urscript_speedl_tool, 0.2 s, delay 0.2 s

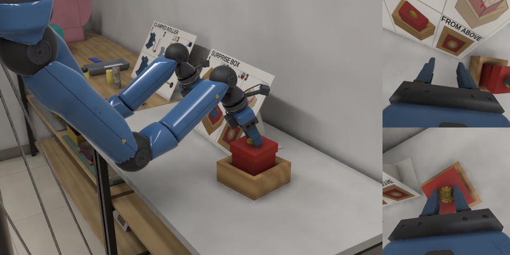R 160 617 1332, 41 89 23, 34 9 -94, 35. L 32 611 1534, 41 90 13, 61 -16 -78, 54. Base. Camera 763, -1 40 92, 100 4 0

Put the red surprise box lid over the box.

speedl(in_tool([-0.014, -0.005, 0.028, -0.15, -0.05, -0.07]), a=5) # right
rq_move(166) # right
speedl(in_tool([0.000, 0.000, 0.000, 0.00, 0.00, 0.00]), a=5) # left
rq_move(109) # left
set_base([0.000, 0.000, 0.00])
